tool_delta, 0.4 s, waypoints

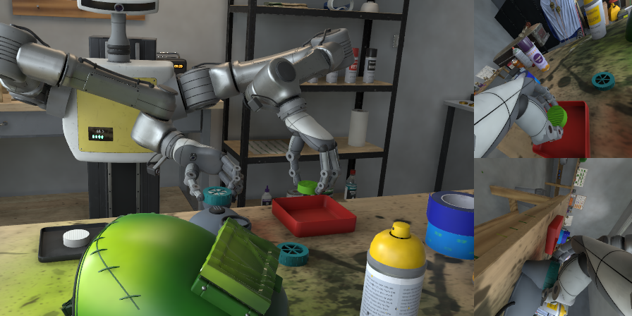R -24 369 983, 29 42 -86, 95 0 32, 54, tips 13 15 134, 25 85 135, 7 85 135, -11 79 131. L 169 339 1001, 0 100 -1, -81 0 59, 39, tips 14 -23 134, 26 -79 136, 6 -78 136, -11 -72 132. Camera 433, 1 28 96, 100 -5 0

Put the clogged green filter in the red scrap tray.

R500500500500500500485t500523496i499487498m500491498r500500500 L477495516500499500485t501480495i498513497m501508498r500500500
